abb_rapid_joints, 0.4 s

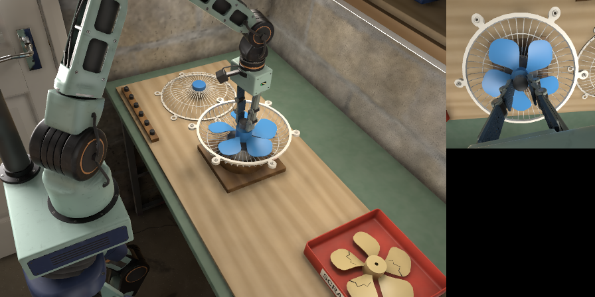R joints -40 30 -36 105 22 52 163, 497 99 174, 0 0 -100, -19 98 0, 31. Torso joints 393. Base. Camera 6 -619 913, 36 61 -70, 88 -47 5
MoveAbsJ [-39.6,30.4,-35.5,104.5,22.1,51.9,163.0], vmax, fine, tool0;
g_MoveTo 30.7;
Set_torso [393.3];
Set_base [0.0,0.0,0.0];

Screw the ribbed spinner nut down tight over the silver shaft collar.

MoveAbsJ [-38.0,29.9,-33.3,104.7,20.7,51.4,155.2], vmax, fine, tool0;
g_MoveTo 44.8;
Set_base [-0.1,-0.2,0.0];
